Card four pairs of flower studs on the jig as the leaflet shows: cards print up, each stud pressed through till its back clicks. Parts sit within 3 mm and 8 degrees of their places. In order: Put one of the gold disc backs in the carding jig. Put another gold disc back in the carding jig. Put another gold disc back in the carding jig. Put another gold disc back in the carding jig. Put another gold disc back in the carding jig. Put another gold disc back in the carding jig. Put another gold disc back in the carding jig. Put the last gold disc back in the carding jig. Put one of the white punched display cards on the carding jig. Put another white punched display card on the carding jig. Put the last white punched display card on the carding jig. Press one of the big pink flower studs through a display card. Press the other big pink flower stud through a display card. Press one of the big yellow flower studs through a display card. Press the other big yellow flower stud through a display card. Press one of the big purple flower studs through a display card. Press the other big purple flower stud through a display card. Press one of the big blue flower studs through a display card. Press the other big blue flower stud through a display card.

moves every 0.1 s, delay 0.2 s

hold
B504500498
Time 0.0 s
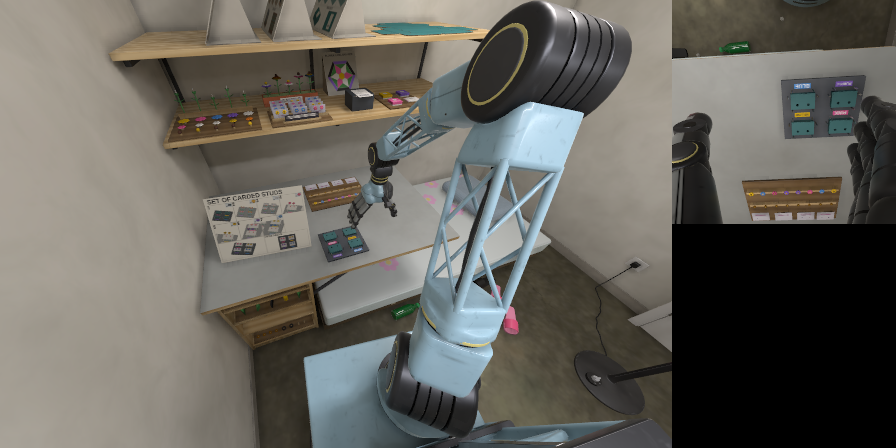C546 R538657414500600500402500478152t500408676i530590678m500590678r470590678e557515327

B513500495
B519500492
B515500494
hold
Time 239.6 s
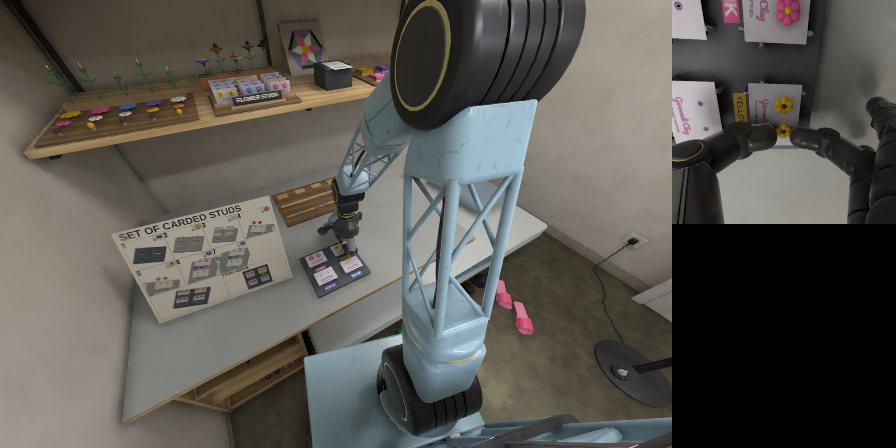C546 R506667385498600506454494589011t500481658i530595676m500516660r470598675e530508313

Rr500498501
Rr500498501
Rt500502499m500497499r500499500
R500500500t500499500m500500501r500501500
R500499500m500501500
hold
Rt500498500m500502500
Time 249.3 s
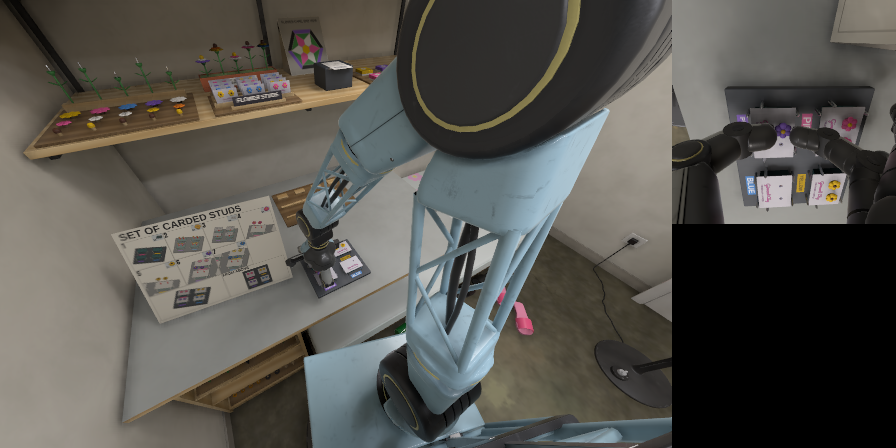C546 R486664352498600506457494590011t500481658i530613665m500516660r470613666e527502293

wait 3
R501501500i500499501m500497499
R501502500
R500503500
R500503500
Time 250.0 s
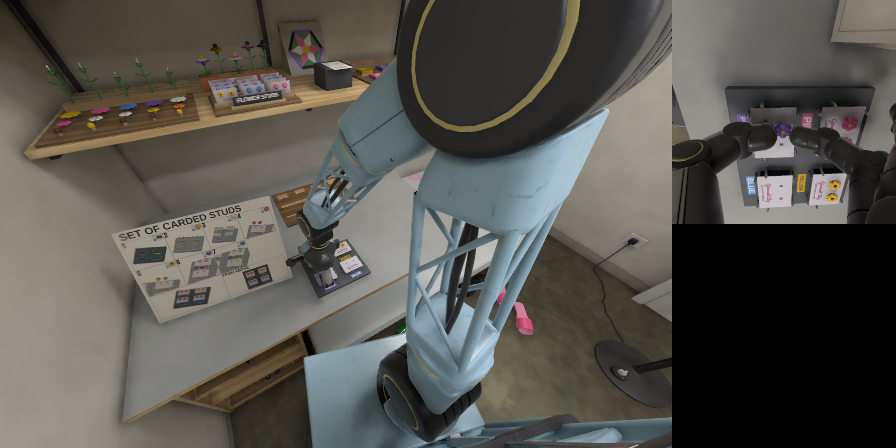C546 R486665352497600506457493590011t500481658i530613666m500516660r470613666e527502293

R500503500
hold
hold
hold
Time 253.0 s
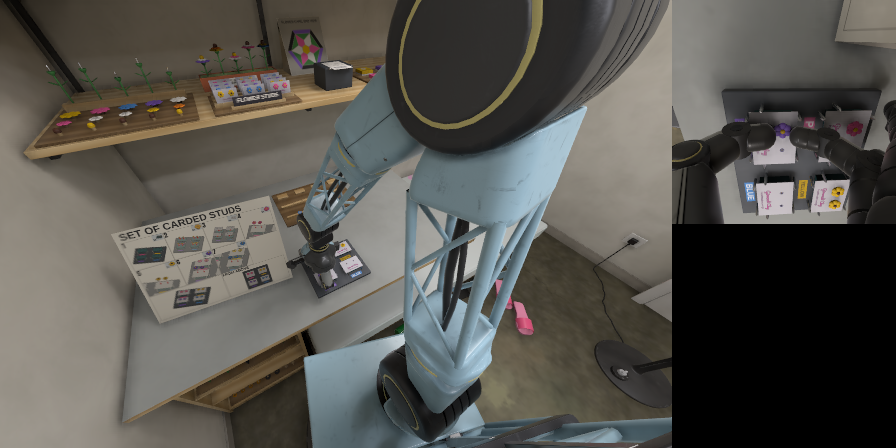C546 R486667352498600506457494590013t500480658i530609669m500516660r470610668e526503295

Ri500512491r500512492
Ri500510492r500510492
R500499500
R500494500i500504497r500504497
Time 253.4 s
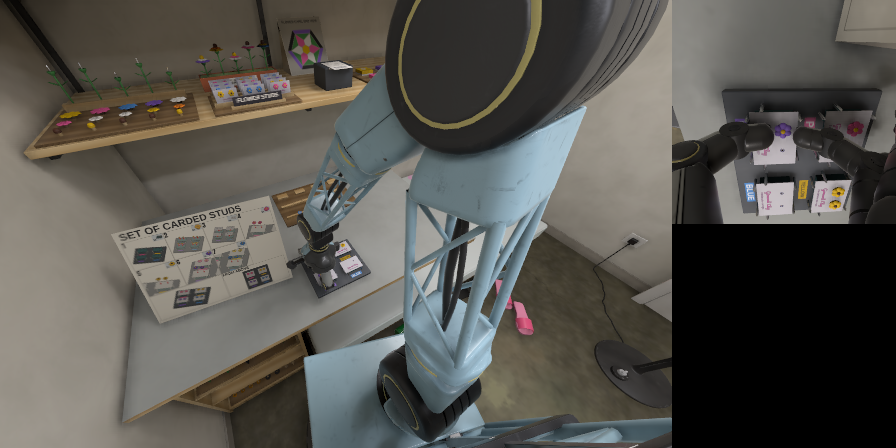C546 R486667352498600506457494590018t500478658i530619662m500519660r470619661e526503295

R500489501
R500484508i500501499
R500482518
R500485533
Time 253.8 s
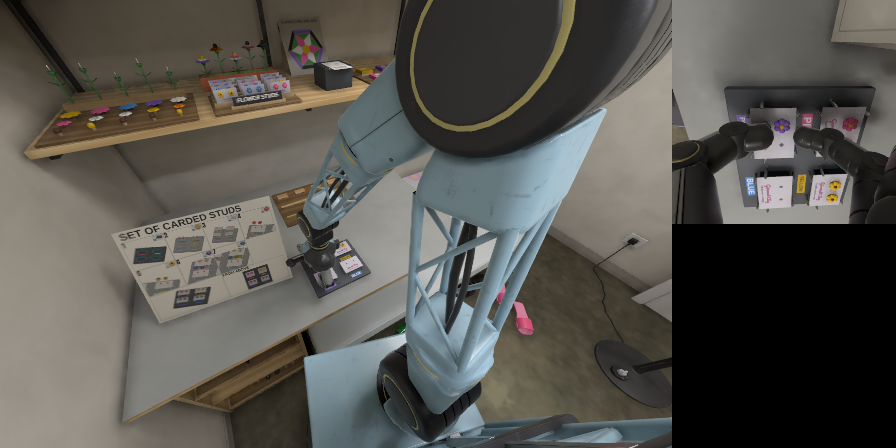C546 R486663354497600506457493590019t500477658i530624657m500520660r470625657e528502292

R500491544i500503497
R501496552
R501497555500499500500
R501497556
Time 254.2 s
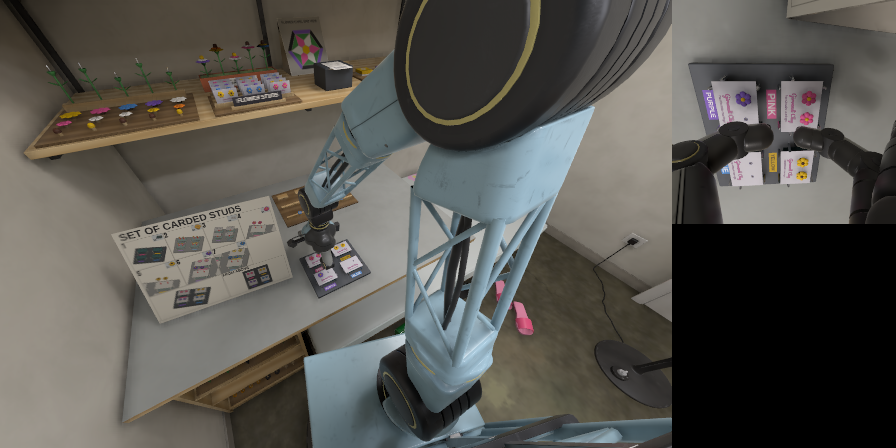C546 R486659368498600506457494590019t500477658i530621660m500520660r470625657e528503296

R500498555
R501498555i500504496
R501499556
R501501556
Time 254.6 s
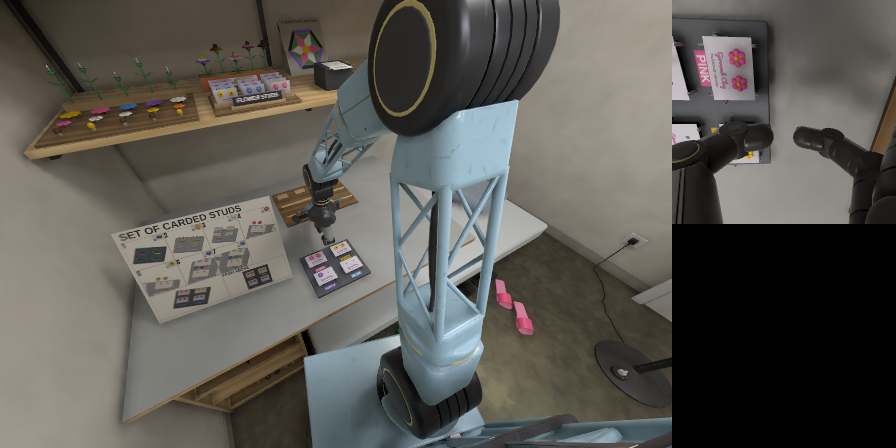C546 R487657395497600505456494590019t500477658i530622660m500520660r470625657e524509315

R500502555
R500503555501499500500
R500503555
R501504554
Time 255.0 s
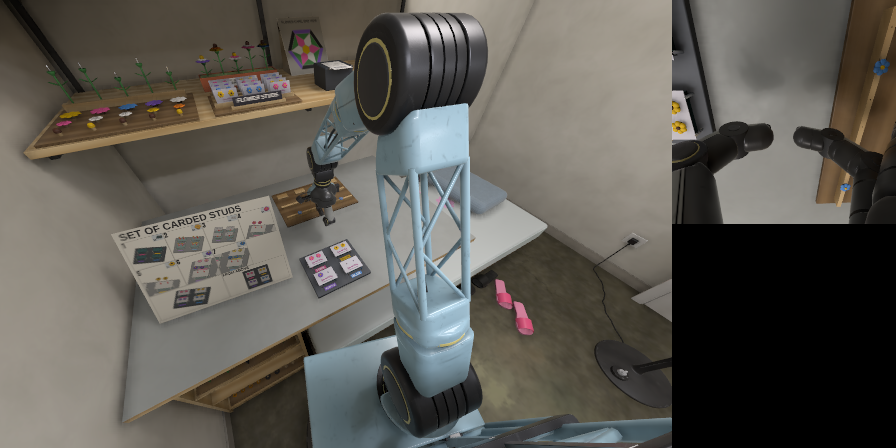C546 R487658416497600505456495590019t500477658i530622660m500520660r470625657e522515327

R501505551
R500506544
R500507535
R500510521
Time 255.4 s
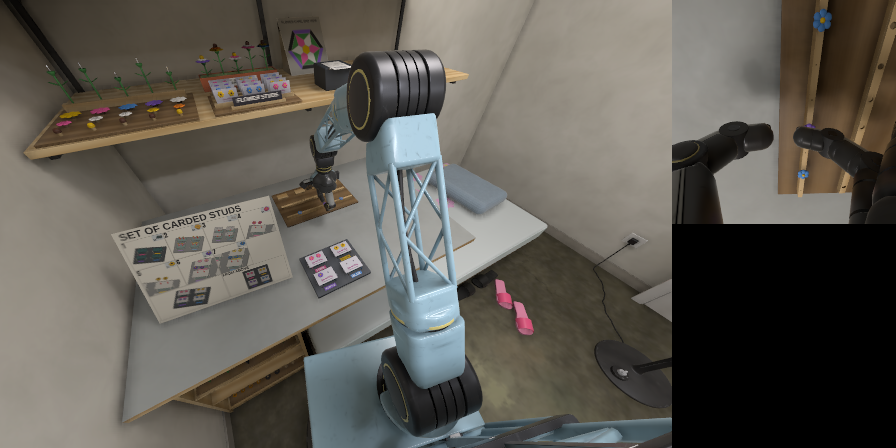C546 R488660440498600505455495589019t500477658i530622660m500520660r470625657e520528345

R500512511501499500500
R499511504
R499508501
R500504499
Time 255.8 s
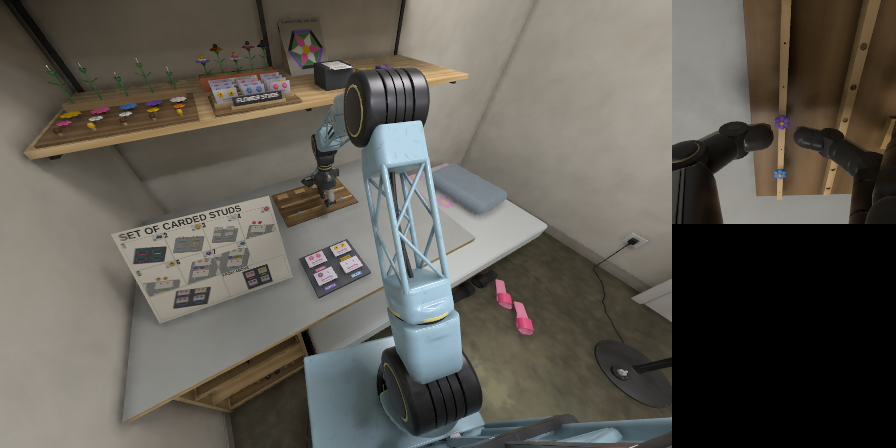C546 R488664447498600505455495589019t500477658i530622660m500520660r470625657e519532350

hold
hold
hold
R500503500
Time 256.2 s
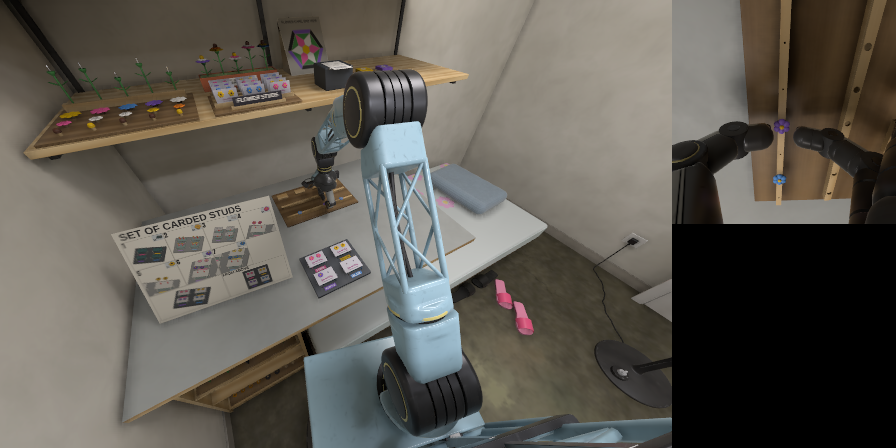C546 R488666447498600505455494589019t500477658i530622660m500520660r470625657e519533351

R500505499
R500506499
R500504500
hold
hold
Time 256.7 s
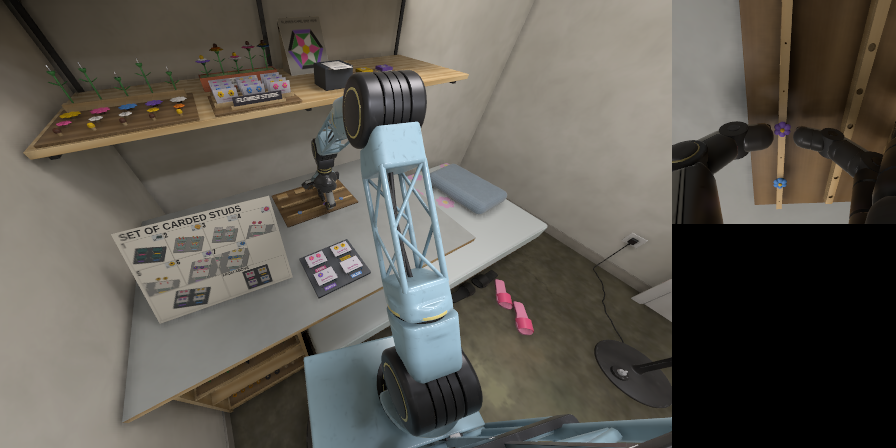C546 R487667447497600505455494589019t500477658i530622660m500520660r470625657e518533352

Rt500502500i500503497m500499500
Rt500505500m500495500
hold
Rt500504500m500495500
Rt500499500m500495500
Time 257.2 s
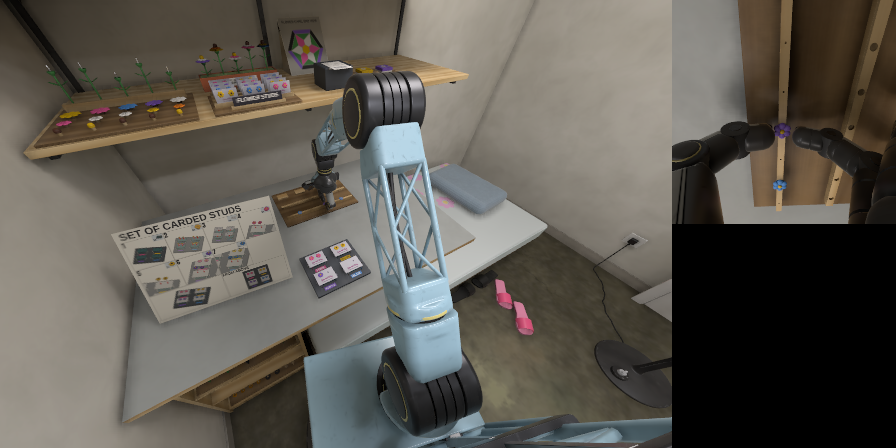C546 R487668447497600505455494589014t500480658i530621660m500517660r470625657e518534352

Rt500500499m500498499
Ri500501499r500497503
Ri500499500r500495504
Rt500503499i500499501m500498499r500495504
Rr500496503
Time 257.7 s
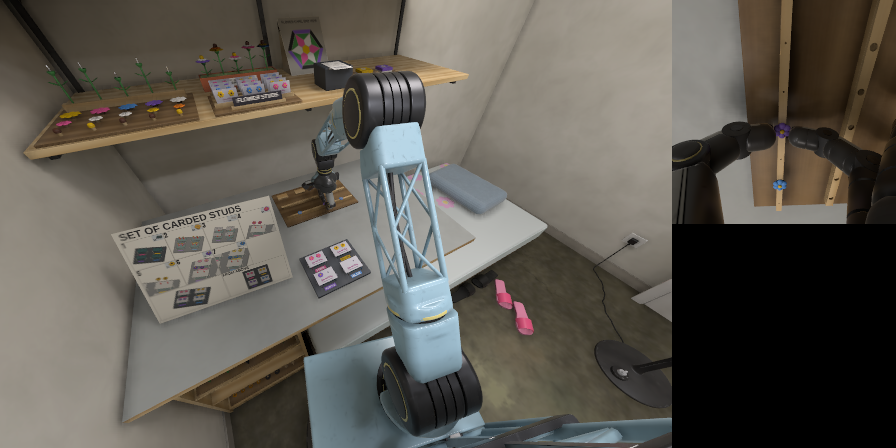C546 R487668447497600505455494589012t500480658i530620661m500515660r470624658e518534352

Ri500502499r500494504
hold
R500498500t500502500m500497499r500495504
R500496500i500498501
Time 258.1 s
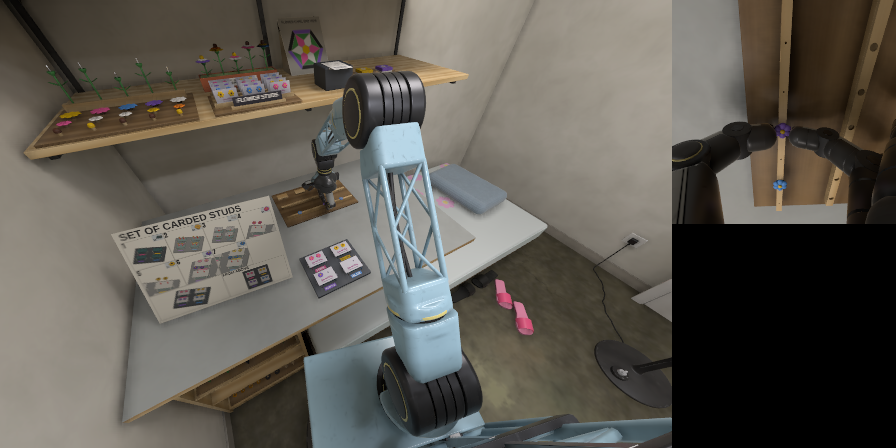C546 R487668447497600505455494589011t500480658i530618663m500515660r470617663e518534352

R500494500
R500492500i500497502
R500491500t500502499i500497502
R500490500
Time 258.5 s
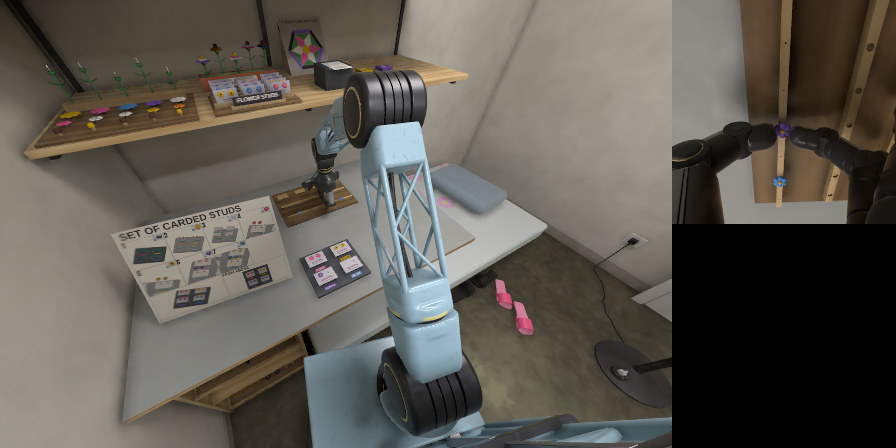C546 R487665446497600505455494589011t500480658i530616664m500515660r470613666e519533351

R500490499
R501489496
R501490487
R502492476500501500500
